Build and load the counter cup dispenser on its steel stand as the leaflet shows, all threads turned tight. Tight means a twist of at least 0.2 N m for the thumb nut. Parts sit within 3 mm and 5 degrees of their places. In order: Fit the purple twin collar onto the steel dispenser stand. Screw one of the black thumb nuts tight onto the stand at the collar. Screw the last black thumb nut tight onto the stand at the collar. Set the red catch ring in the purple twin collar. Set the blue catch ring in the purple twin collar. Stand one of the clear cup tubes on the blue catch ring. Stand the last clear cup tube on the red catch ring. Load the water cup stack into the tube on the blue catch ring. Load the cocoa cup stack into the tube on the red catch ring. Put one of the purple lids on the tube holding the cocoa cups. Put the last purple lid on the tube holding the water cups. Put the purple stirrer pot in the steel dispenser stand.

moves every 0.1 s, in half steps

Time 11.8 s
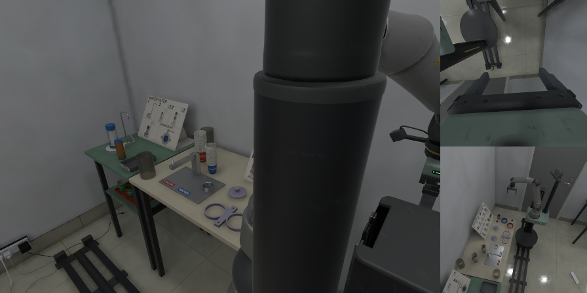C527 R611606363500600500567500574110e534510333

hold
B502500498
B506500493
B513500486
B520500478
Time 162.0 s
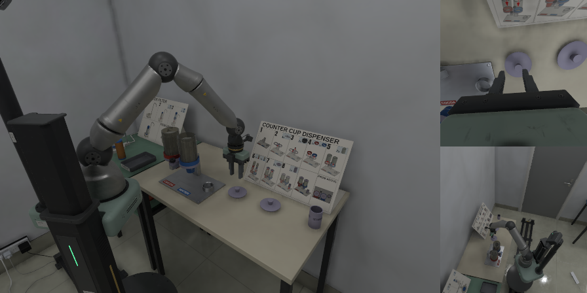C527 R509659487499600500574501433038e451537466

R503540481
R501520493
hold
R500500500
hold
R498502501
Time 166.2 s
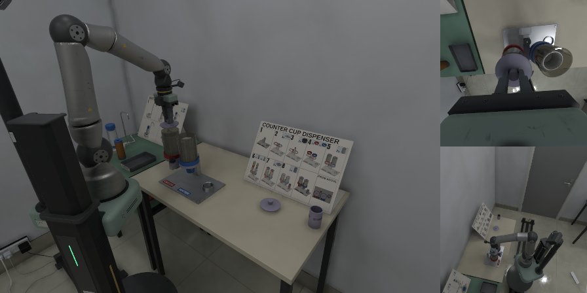C527 R436604519500600501575501434022e388506452

R497516499
hold
R500500500
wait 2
R500504500
R501508502
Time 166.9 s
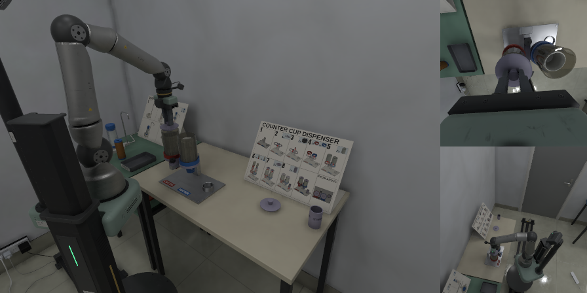C527 R436606519500600501575501434022e388506453

R501510502497500499500
R500510500
R500508500500500500500
R500508500
R500510500
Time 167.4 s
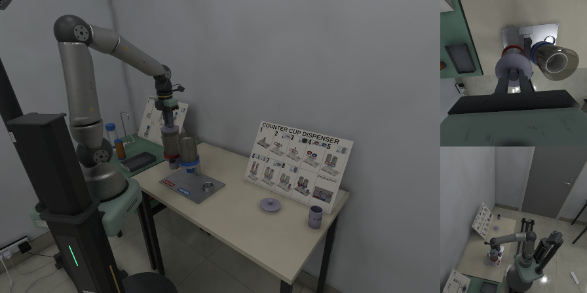C527 R436609519500600500575500434022e390507454

R500510500
R500508500
R500508500
hold
hold
R500500500
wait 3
R500500500500500500512
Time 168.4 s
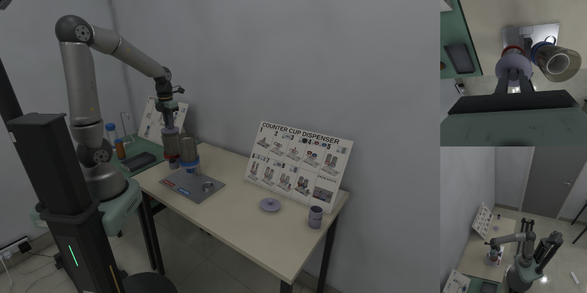C527 R436610519500600500575500434022e390507455

hold
hold
hold
R500492500
R500476500
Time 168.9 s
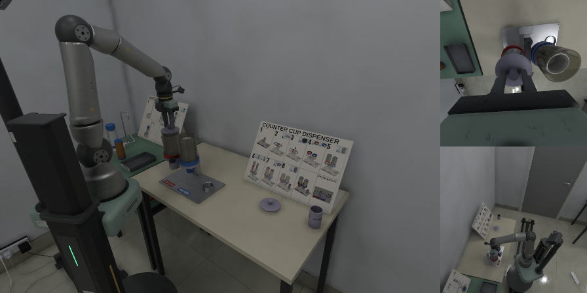C527 R436609519500600500575500434034e390507455

R512462493
R543456475
R576466458500500500504
R597488447
R603508442
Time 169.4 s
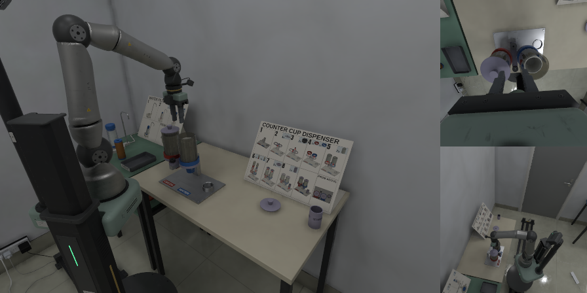C527 R451601510500600500575500434038e391507453

R605518441
R605524441
R606530443
R604536444
R602540443
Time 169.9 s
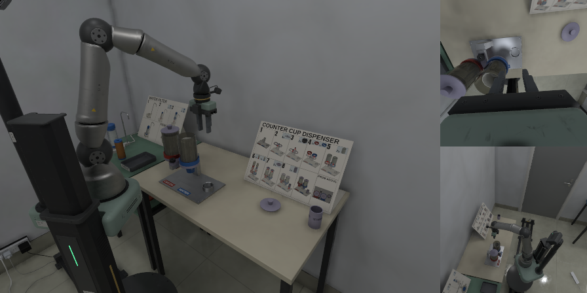C527 R481608494499600500575501434038e407510459

R602542443
R600546444
R599552446
R597554447e589544498
R595558448
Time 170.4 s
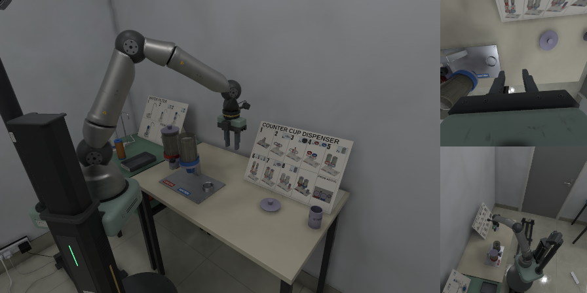C527 R508622479499600500575500434038e431520462

R593564449
R589572453
R583576455
R578584459
R572592464
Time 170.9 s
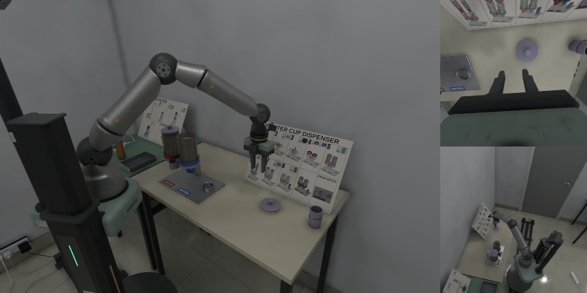C527 R533642465499600500575500434038e454539460

R559596470
R541594480
R526582489
R514560496
R504536500
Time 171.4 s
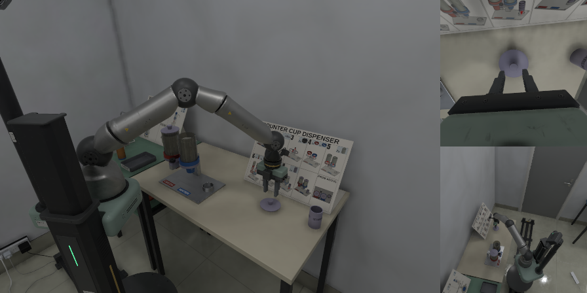C527 R543665459499600500575500434038e468557457

R501514502
hold
hold
hold
hold
R500512500
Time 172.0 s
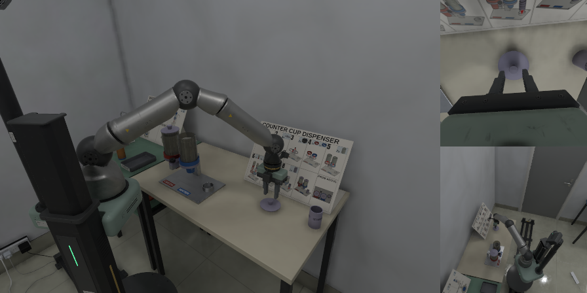C527 R543667459500600500575500434038e468558457

R499524498
R499530498
R499532498
R500528500
R500520500
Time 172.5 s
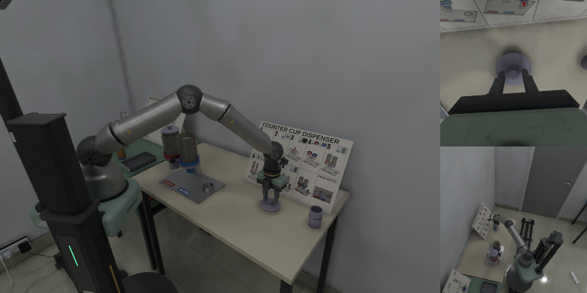C527 R543675459500600500575500434038e470562457

hold
R500504500500500500462
hold
hold
hold
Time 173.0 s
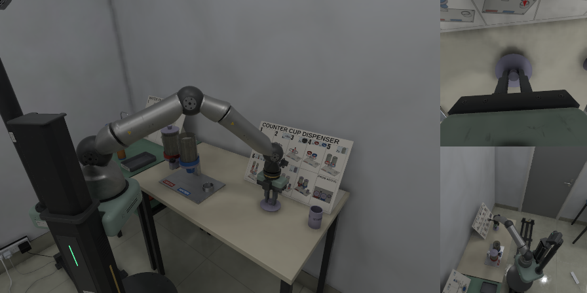C527 R543676459500600500575500434022e471563457

R500496500
R498480501
R496458502
R491430504
R482410508
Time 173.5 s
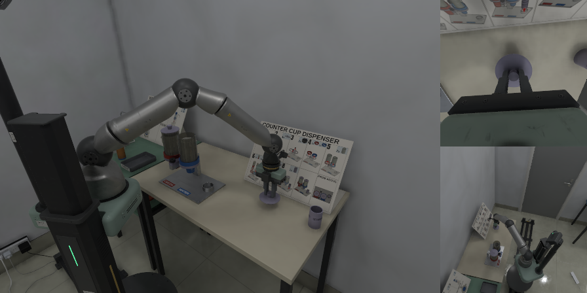C527 R541664460500600500575500434022e467556457

R468398516
R455396522
R442398527
R433404531
R426412536
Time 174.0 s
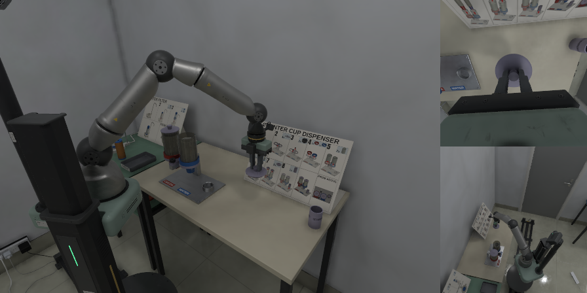C527 R526636467501600500575499434022e450534460

R421418539
R417422540
R414426542
R410432544
R409438546
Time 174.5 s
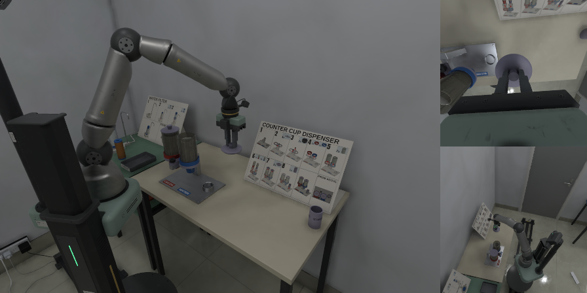C527 R502616478501600500575500434022e426517461

R405442548
R403446547
R401450548
R400456550
R396466552
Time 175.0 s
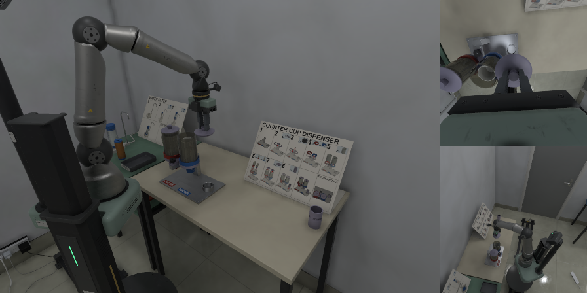C527 R475602491501600500575499434022e402508456

R397478549
R415500541
R437518532
R465526520
R484524509
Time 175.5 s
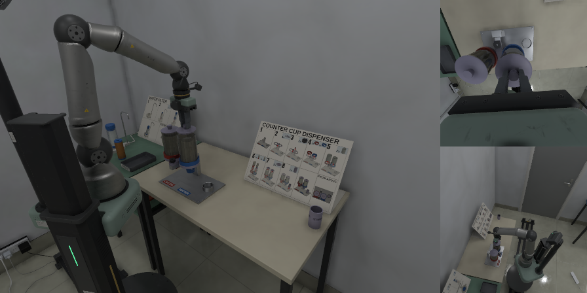C527 R457604500500600500575500434022e391506452

R496516502
hold
R500500500
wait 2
R500504500
R500508500
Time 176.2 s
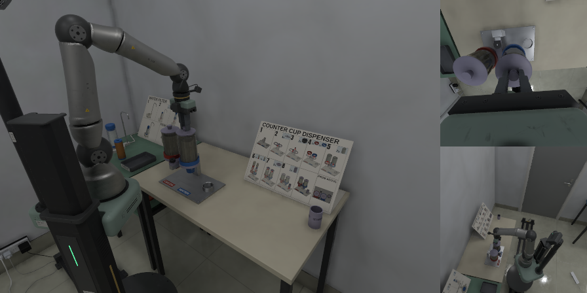C527 R457606500500600500575500434022e392507452

R500510500
R500508500
R500508500
R500510500
R500510500
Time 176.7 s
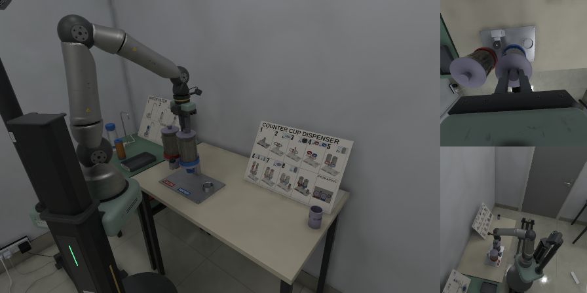C527 R457609500500600500575500434022e393507453

R500508500
R500508500
R500508500
hold
R500502500
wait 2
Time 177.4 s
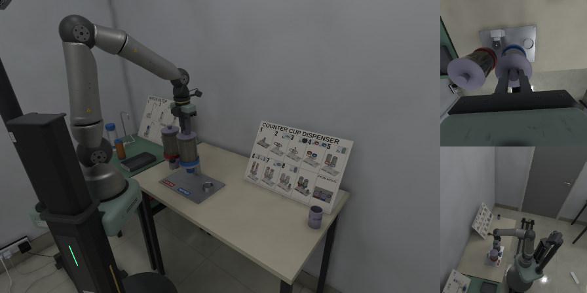C527 R457610500500600500575500434022e394507454

R500502500500500500512
hold
hold
hold
R500488500
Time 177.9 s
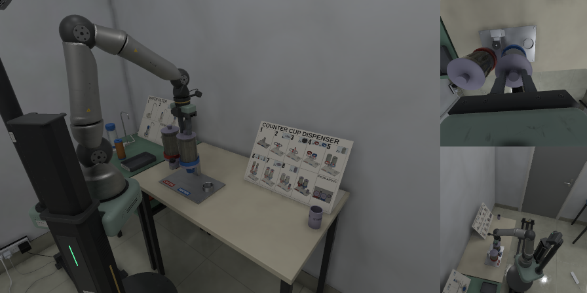C527 R457611500500600500575500434034e394507454

R502468499
R519454489502500499500
R551454471504500498500
R581472456505500496530
R601500445505498496500
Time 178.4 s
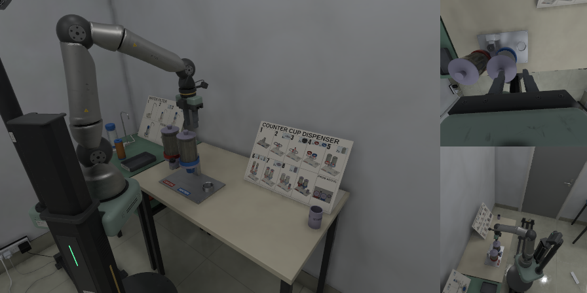C527 R467601494502600503575500434054e394507452

R607522440507498495500
R609532440506498493500
R607536440507498491500
R606542443509498492500e578522503
R606544443509498492500e583528496
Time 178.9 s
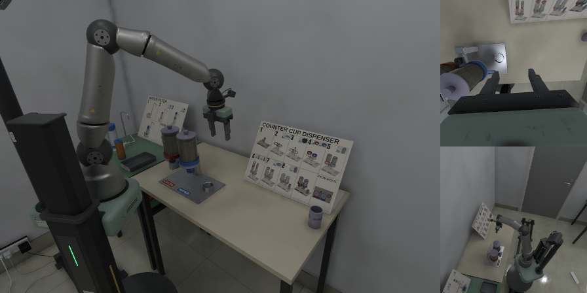C527 R497609478507599510577501436064e414511456

R604546444509498492500e586534491
R603548446509498490500
R604550444510498489500
R604550444511498491500
R603552446509498492500
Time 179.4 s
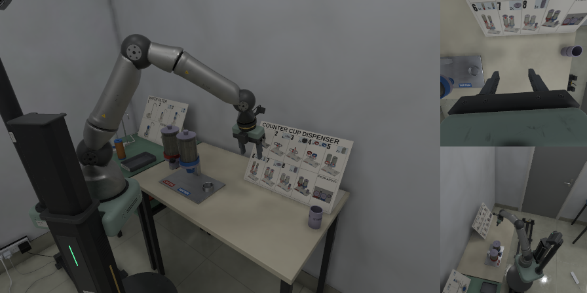C527 R526623462514597519578501437064e438523452

R602552449509496492500
R601554447511498491500
R601554445511498491500
R601556447509498492500
R602558449508498492500
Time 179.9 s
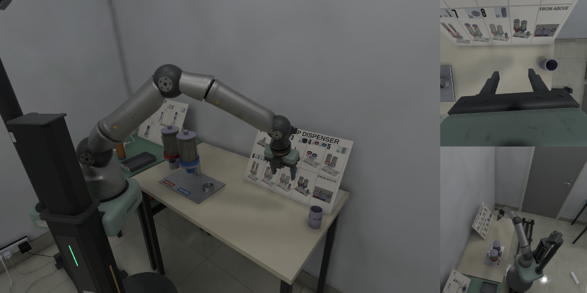C527 R555638446520594528580501440064e461546440

R600560448508498492500
R589554453508500492500
R574546464507500495500
R562540473505500496500
R543532479
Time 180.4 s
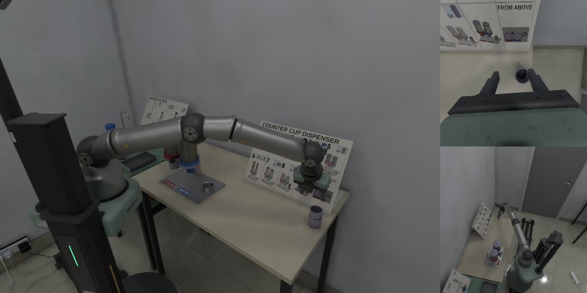C527 R577652434523591533581501441064e476582430

R527522486
R517514493501500497500
R507512497
hold
hold
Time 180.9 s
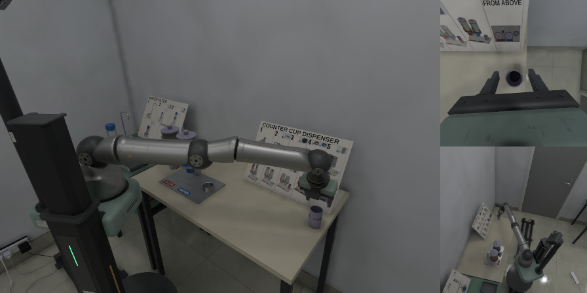C527 R581655432524591534581500441064e478599429

hold
hold
R500518500
R499536498
R499548498
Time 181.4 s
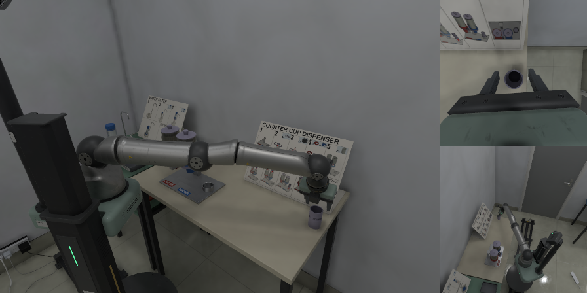C527 R581661432525591534581500441064e478601429

R497550499
R500544500
R500532500
R500518500
R500506500500500500460e497496499
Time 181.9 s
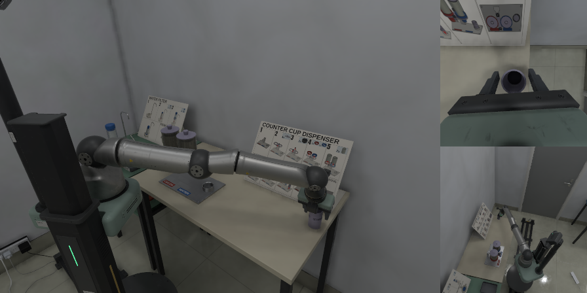C527 R581670432525591534581500441064e477609429

R500500500500500500460e499490503
R500498500500500500460
R501500502500500500490
R500496500502500499490
R496478502500498500490
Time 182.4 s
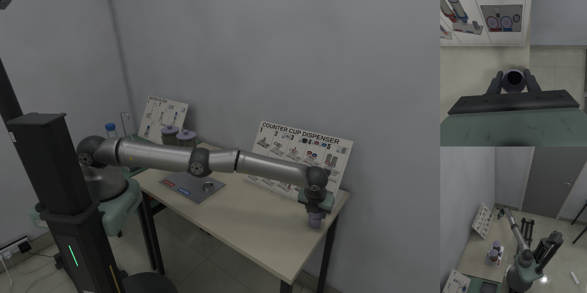C527 R580669432525591535581500441045e478607429

R490460507500496500500
R473456518500490500500
R457462527500484500500
R449462533500480500500e482396504
R429464542499472503500
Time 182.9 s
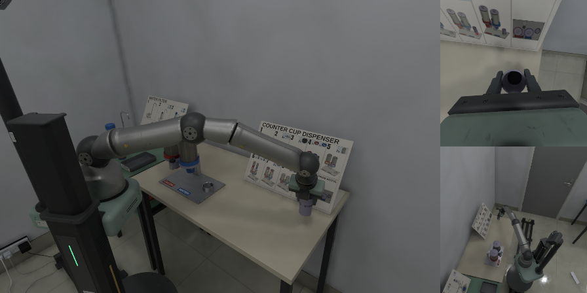C527 R570658438520590538588500453045e475577431

R407468556499462503500
R390470568500452500500
R385476567501446502500
R385480567499442503500
R385484567499440503500
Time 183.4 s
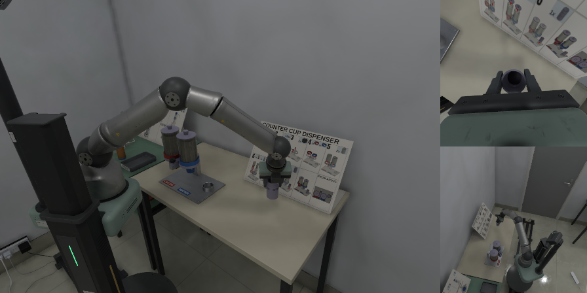C527 R540651457500591542600499500045e464551434

R383488568501440502500
R383492566501438502500
R385494565501438502500
R386496565499440503500
R386500565499442503500
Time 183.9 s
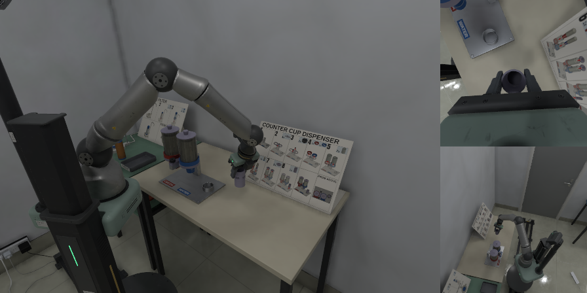C527 R507649475477591535583500555045e454537439

R386506565501444502500
R388512564501450502500
R390518563500454500500
R408528553500464500500
R429538542500474500500
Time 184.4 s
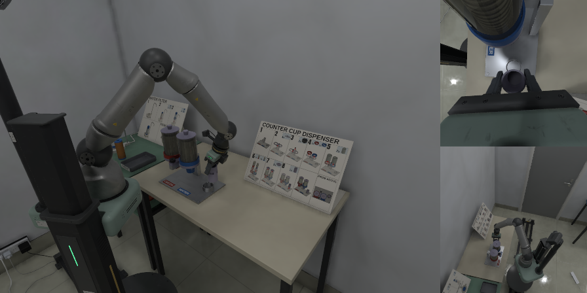C527 R479654492464591522553500585045e449532448

R457540525501484502500
R479534511500492500500
R494520502
R498506501
hold
hold
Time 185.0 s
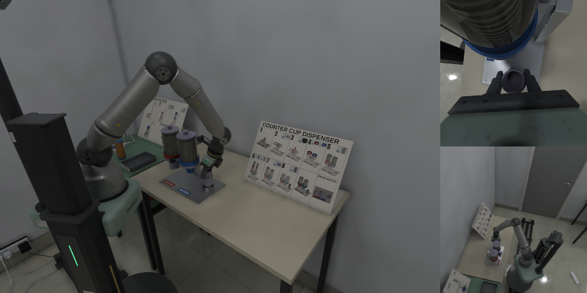C527 R474660494463591520548500588045e452534451

hold
R500504500
R500508500
R500510500
R500512500
R500512500
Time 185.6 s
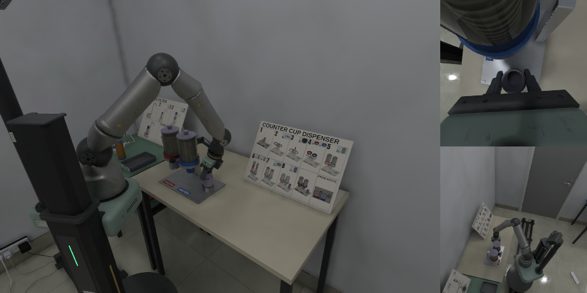C527 R474663494463591520548500588045e453536451

R500510500
R501510502
R501510502
R502510499
R502512499500498500500
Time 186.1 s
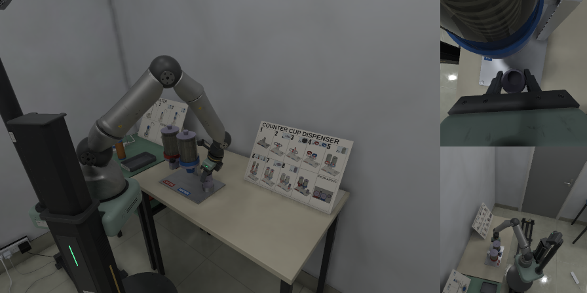C527 R474665494463591520548500588045e455538452

R500512500
R500510500500500500500
R502506499
hold
hold
